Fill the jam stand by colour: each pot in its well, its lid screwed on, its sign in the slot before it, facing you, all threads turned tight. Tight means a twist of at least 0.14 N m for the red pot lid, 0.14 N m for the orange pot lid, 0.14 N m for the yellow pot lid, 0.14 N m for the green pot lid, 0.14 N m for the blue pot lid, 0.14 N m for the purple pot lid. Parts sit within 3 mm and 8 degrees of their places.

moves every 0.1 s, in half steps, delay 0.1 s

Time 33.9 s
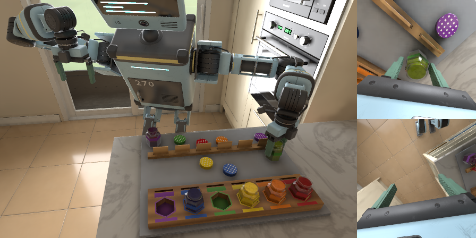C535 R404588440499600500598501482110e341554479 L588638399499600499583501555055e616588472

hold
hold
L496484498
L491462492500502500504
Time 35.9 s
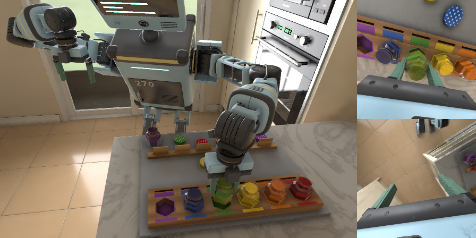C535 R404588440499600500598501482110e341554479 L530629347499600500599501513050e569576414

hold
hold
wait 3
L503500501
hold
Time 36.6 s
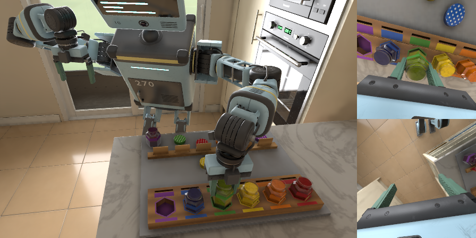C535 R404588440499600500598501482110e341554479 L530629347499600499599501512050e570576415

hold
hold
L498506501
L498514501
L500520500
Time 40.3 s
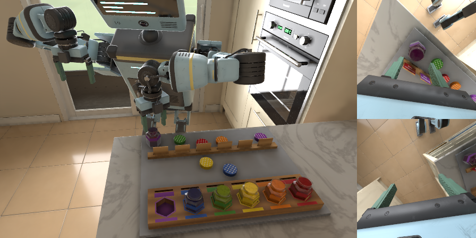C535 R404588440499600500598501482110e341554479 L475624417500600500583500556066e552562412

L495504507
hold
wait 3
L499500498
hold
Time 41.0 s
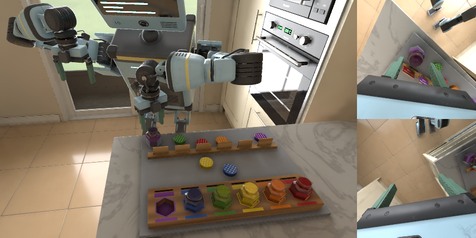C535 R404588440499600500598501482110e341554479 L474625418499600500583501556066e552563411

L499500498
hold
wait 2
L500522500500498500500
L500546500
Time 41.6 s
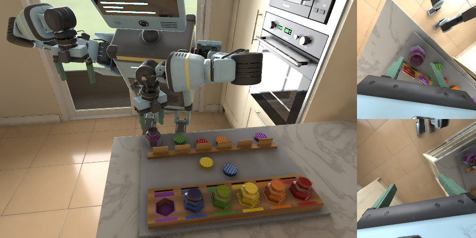C535 R404588440499600500598501482110e341554479 L474625418499600500582501557066e551564411

L500558500
L500558500
L500542500
L500522500500498500477
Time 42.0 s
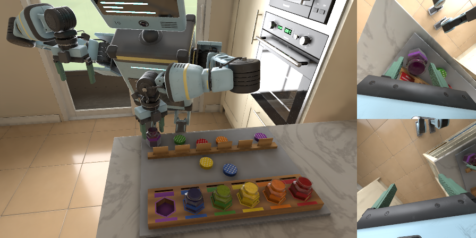C535 R404588440499600500598501482110e341554479 L474637418499600500582500557066e550570409

L500508500
hold
hold
L499496498
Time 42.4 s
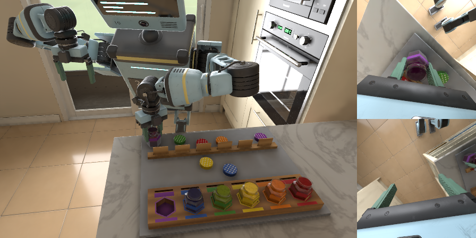C535 R404588440499600500598501482110e341554479 L474639418499600500582500558050e550571409

L500480496500502500500
L502458487500504500504e507472508
L510438462499508498500
L515428434499512498500
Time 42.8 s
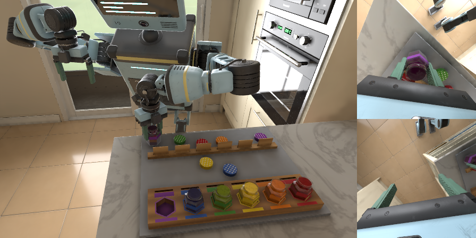C535 R404588440499600500598501482110e341554479 L474633416500600500583500556050e552566410

L521446408500516500500
L526472391500520500500
L526492384500522500500
L525500382498522501500e494516494
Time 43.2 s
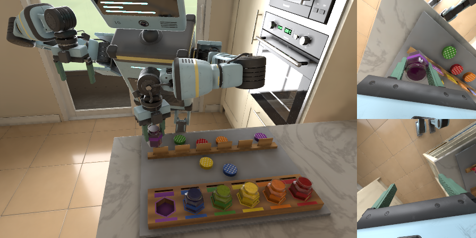C535 R404588440499600500598501482110e341554479 L479623395500600500590500545050e555567411

L527506381498522501500e487512494
L527508381497522499500e476516491
L525508382497522499500e466518489
L523508383499520498500e449516487
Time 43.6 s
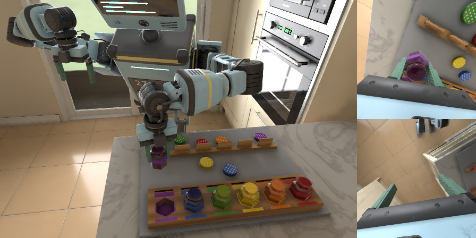C535 R404588440499600500598501482110e341555479 L484625369499600500596501529050e550571409

L522506393499520498500
L519506404497518499500
L518512426497514499500
L511518450497508499500
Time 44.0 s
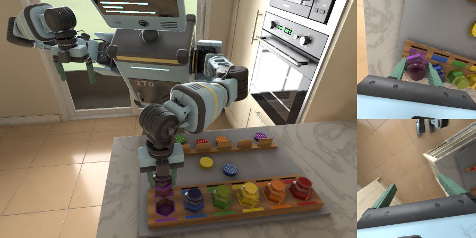C535 R404588440499600500598501482110e341554479 L489626347499600500599501516050e537575407

L504516475497504499500
L500506491
L499500498500502500500
hold
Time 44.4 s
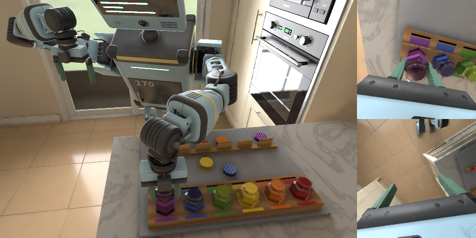C535 R404588440499600500598501482110e341554479 L490629342499600499599501513050e534577406

hold
L498500501
L498508501
L499516503
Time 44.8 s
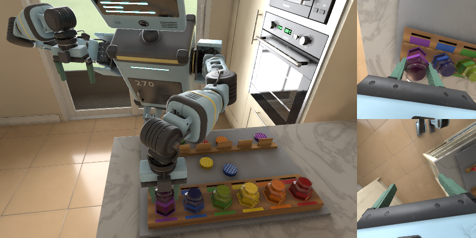C535 R404588440499600500598501482110e341554479 L489630342499600499599501512050e533577406

L501520502
L500520500
L499524498
L500526500
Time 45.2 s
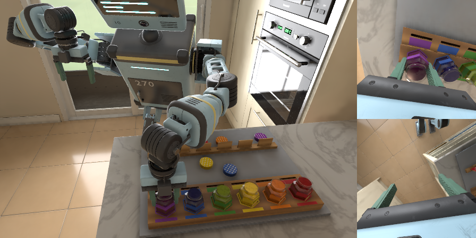C535 R404588440499600500598501482110e341554479 L489635342499600499599501512050e534580406

L500516500
hold
hold
L500502500500500500510
hold
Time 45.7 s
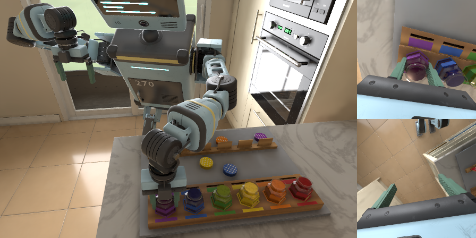C535 R404588440499600500598501482110e341554479 L490637342499600499599501512050e534581406

hold
hold
L500496500
L500480500
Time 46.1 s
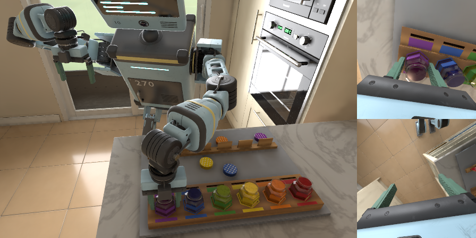C535 R404588440499600500598501482110e341554479 L490637342499600499599501512060e534581406

L499456503
L499426507500498500500e504456507
L502410515500496500500e508448507
L506438538500490500500e541460507
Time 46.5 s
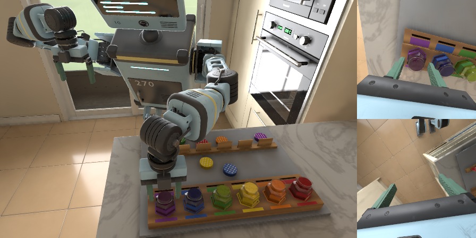C535 R404588440499600500598501482110e341554479 L490622343499600499599501514060e535573407

L509480560500484500500e572478510
L511500572500482500503e578486511
L510506586500478500500
L511518600503476501500
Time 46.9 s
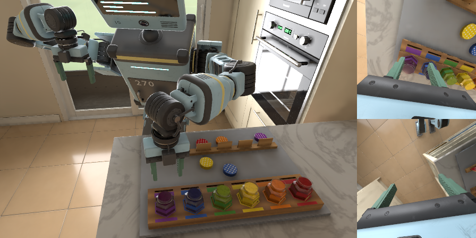C535 R404588440499600500598501482110e341554479 L492620359500600499596501527063e551569409

L513524608503474501500
L513524612501472502500e569496525
L513524617501470502500e560494525
L514526618503470501500e552502523
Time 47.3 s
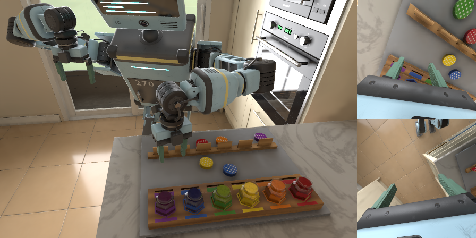C535 R404588440499600500598501482110e341554479 L495625383499600499589501546063e567569415

L513526617502470499503e547504522
L512526615500470500500e537498520
L511526613501472502500
L511524609503474501500
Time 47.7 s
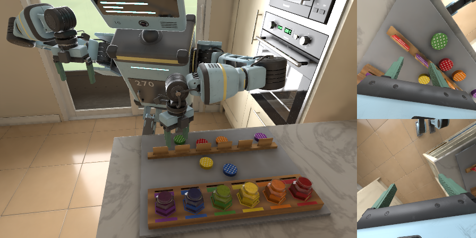C535 R404588440499600500598501482110e341554479 L498631407499600499577501564066e575569419

L511520588503478501500
L507516561503484501500
L503510533
L500504512500498500500
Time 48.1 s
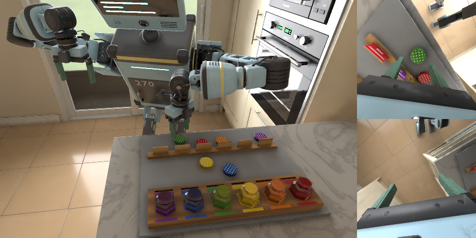C535 R404588440499600500598501482110e341554479 L500634422499600500568501573066e578571420

hold
hold
L500520500
L500540500e494514494
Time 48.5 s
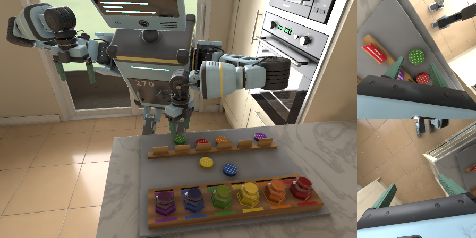C535 R404588440499600500598501482110e341554479 L500636422499600499568501573066e578571420

L500550500e493520492
L500548500e496522493
L502534499
L500516500500500500472
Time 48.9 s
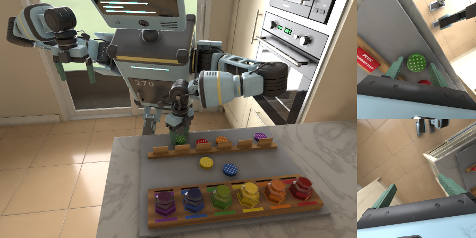C535 R404588440499600500598501482110e341554479 L500645422499600500568501573066e577576418

hold
hold
hold
L501496497
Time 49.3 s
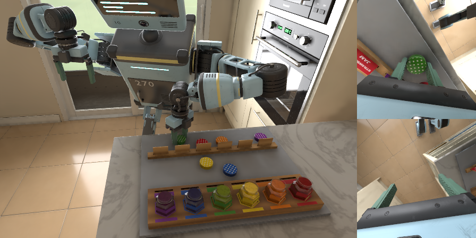C535 R404588440499600500598501482110e341554479 L500646422500600499568501573048e576576418

L503480494500496500500
L505458485500492500500
L517438461500484500500
L529430433500474500500
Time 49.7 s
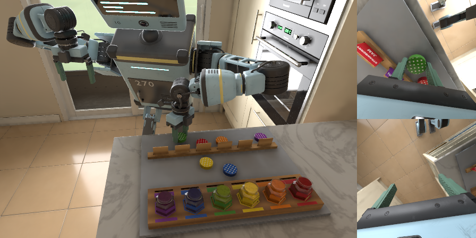C535 R404588440499600500598501482110e341554479 L502638417500600499563501577048e579572421

L538446409500464500500e525478523
L544466395500456500500
L547478388500454500500
L548480385500454500500
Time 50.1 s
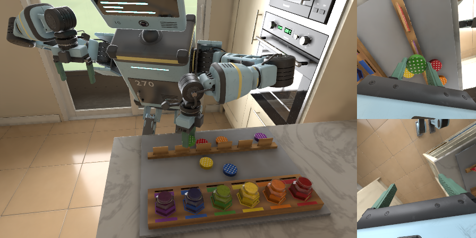C535 R404588440499600500598501482110e341554479 L511628395499600500537500593048e583570424

L548480385499454498500
L548480385499456498500e481494488
L546480386497456499500e475492484
L546480386497454499500e465492479
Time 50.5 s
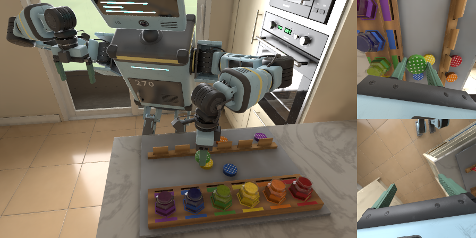C535 R404588440499600500598501482110e341554479 L521624370499600500503500600048e580569422

L546484391499454498500
L541488398499458498500
L530500423497470499500
L517510453497482499500
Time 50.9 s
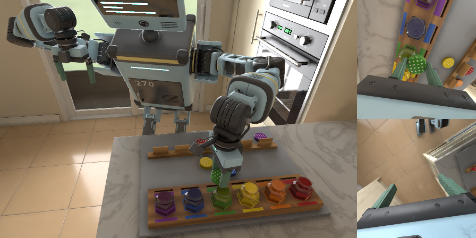C535 R404588440499600500598501482110e341554479 L529621350499600500474500596048e570570416

L507510480
L501504495
hold
hold
hold
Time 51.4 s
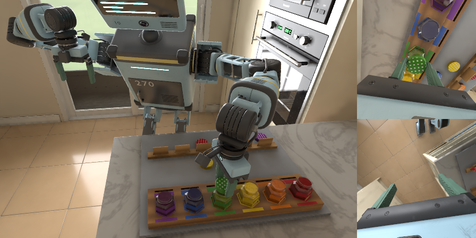C535 R404588440499600500598501482110e341554479 L530622347499600499471501596048e569571415

L499512498
L499522498
L500524500
L500518500500502500500
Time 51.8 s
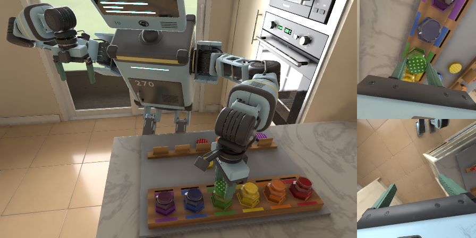C535 R404588440499600500598501482110e341554479 L530626347499600499471500596048e569572415

L500510500500522500500
L500504500500546500500e500500500
L500502500500572500500
L500502500500594500500
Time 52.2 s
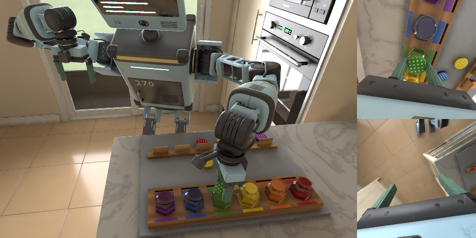C535 R404588440499600500598501482110e341554479 L530627347499600499503501600048e569573415

L500502500500604500500e499502498
L500502500500606500500
L500502500500606500500
L500502500500606500500
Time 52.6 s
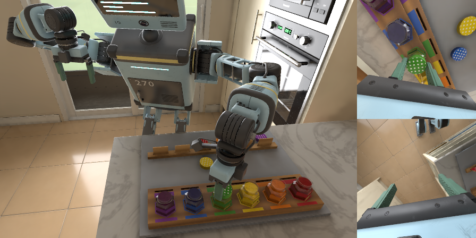C535 R404588440499600500598501482110e341554479 L530627347499600499573501568048e569574415

L500502500500606500500e496502498
L500502500499606498500
L500502500499606498500
L500502500500604500500e501504497
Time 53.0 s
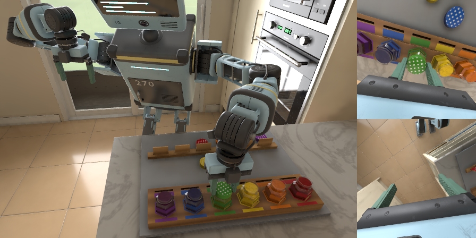C535 R404588440499600500598501482110e341554479 L530627347499600500600501496048e569576415

L499502498500604500500
L499502498499606498500
L499502498499606498500e502500499
L499502498500606500500
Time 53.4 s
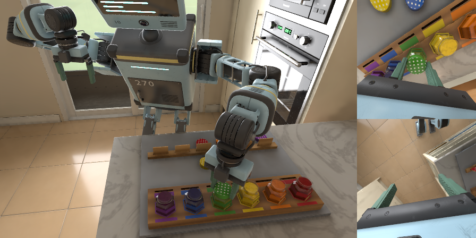C535 R404588440499600500598501482110e341554479 L530628347500600500567500426048e569576414

L499502498500606500500
L499502498498602501500e502500499
L500500500498584501500
L498500501498564501500
